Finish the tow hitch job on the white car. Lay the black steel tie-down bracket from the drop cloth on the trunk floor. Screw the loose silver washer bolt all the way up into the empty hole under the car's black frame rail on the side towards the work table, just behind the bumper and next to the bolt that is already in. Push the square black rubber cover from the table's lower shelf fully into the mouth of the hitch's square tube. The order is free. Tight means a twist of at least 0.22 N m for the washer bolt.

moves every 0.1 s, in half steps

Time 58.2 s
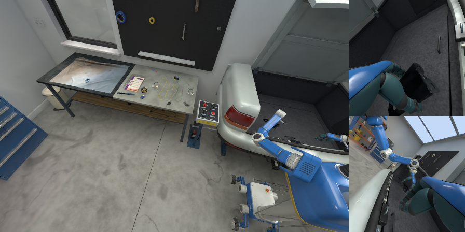C551 R858763403464591521421458546000t516537625i516557626m507545563e900767313 L787784460492600494421491440081t515499625i521402625m504403625e712763396

L560532562501496497500
L547538559
Rt500508497 L531542554
L519546551
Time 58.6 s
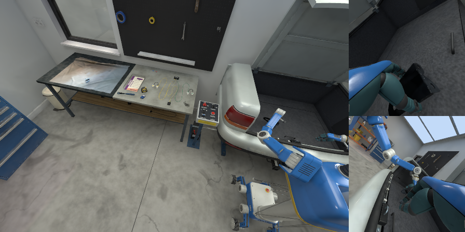C551 R858763403464591521421458546000t515537625i516557626m507545563e900767313 L796792471493600494421491439081t515499625i521402625m504403625e725759400

L511548548
L509548545
L505544538
L504538527
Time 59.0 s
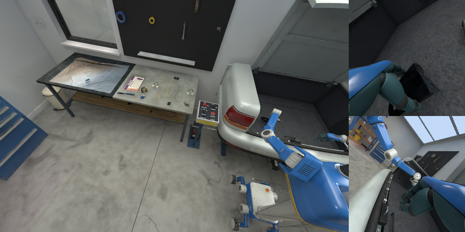C551 R858763403464591521421458546000t515537625i516557626m507545563e900767313 L798802479493600494421491439081t515499625i521402625m504403625e733756401

L501530515
L499524507
L498522501
L499522498
